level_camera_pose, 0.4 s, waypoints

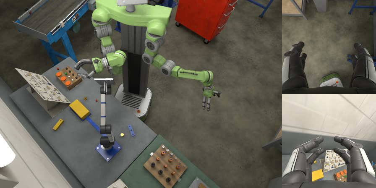R -338 920 691, -94 13 -31, -34 -40 85, 26, tips 18 -21 146, 18 21 146, -18 21 146, -18 -21 146. L 579 1244 675, 40 87 -30, -66 5 -75, 126, tips 18 74 147, 18 -74 147, -18 -74 147, -18 74 147. Base. Camera 1505, 3 86 51, 100 -4 0
R416730423406513469466460585026t500500500i500500500m500500500r500500500 L645811419540587470434505425126t500500500i500500500m500500500r500500500 B500500500

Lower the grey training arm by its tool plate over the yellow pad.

Ri500501500m500501500r500499500 B502497514
